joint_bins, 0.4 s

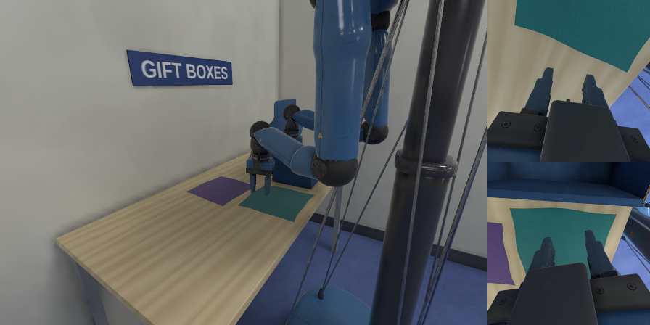R joints -7 -14 122 0 -108 82, 339 -184 140, 0 0 -100, -96 -27 0, 46. L joints -28 -11 113 0 -100 -50, 344 79 106, 4 -2 -100, -97 -22 -4, 44. Torso joints 797. Base. Camera -65 743 471, 56 -77 -31, -82 -57 -4

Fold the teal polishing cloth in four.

119 129 88 128 168 174 124 113 135 96 128 148 122 121 128 128 128 128
